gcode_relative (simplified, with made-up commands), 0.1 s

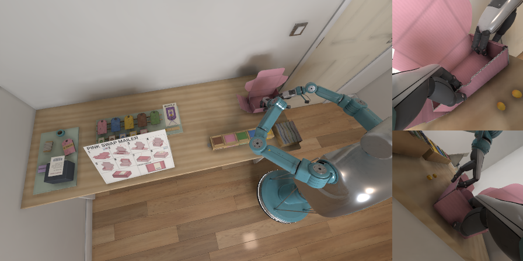R 660 4 21, 27 24 -93, 15 95 29, 5, tips 13 47 121, 21 66 124, 5 68 124. L 612 160 50, -7 0 -100, -99 12 7, 2, tips 18 -37 125, 24 -53 126, 4 -54 125. Base. Camera 135 857 1151, 38 -15 -91, -32 -95 2

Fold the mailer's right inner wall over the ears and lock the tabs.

T1 G91 G1 X-0.6 Y-0.2 Z-0.4 A-2.2 B0.2 C0.2 S0.0
T2 G91 G1 X0.8 Y0.4 Z0.8 A0.0 B0.0 C0.0 S5.4
T2 M100 (thumb) 0.1 1.4 0.0
T2 M100 (index) -0.2 -1.5 0.1
